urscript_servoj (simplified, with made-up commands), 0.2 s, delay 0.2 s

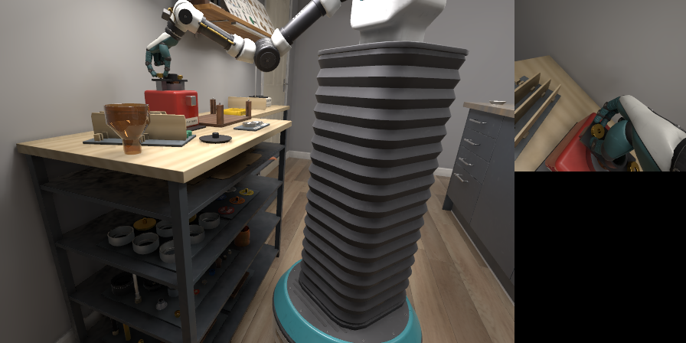R joints 32 33 82 11 -83 30, 545 -513 1051, 0 0 -100, 79 -62 0, 26, tips 15 26 124, 24 67 125, 6 67 125, -10 40 66, -22 39 59. Torso joints 454. Base. Camera 720 560 1025, -46 -83 -32, -88 48 2
servoj([0.5582, 0.5707, 1.4277, 0.1887, -1.4527, 0.5247])
rq_move(186)
set_thumb([0.015, 0.026, 0.124])
set_index([0.024, 0.067, 0.125])
set_middle([0.006, 0.067, 0.125])
set_ring([-0.010, 0.040, 0.066])
set_little([-0.022, 0.039, 0.059])
set_torso([0.454])
set_base([0.000, 0.000, 0.0000])

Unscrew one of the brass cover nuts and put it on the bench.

servoj([0.5629, 0.5675, 1.4253, 0.1854, -1.4550, 0.5232])
rq_move(242)
set_thumb([0.016, 0.040, 0.121])
set_index([0.023, 0.059, 0.124])
set_middle([0.006, 0.059, 0.123])
set_little([-0.021, 0.039, 0.059])
